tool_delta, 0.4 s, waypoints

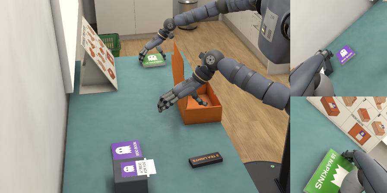R 6 934 2033, 0 100 0, -98 0 -19, 96, tips 16 -19 119, 21 116 119, 4 114 121, -13 114 118, -28 106 101. L 107 764 1229, 0 100 0, 100 0 6, 96, tips 15 37 106, 21 -129 107, 4 -130 108, -13 -131 104, -30 -123 86. Base. Camera 952, -2 50 87, 100 4 0

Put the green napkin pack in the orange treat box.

R527482468500499479500t498508502i500490504m500495501r500498501l500500500 L500500500t500500500i500499501m500500500r500500500l500499498 B500500500
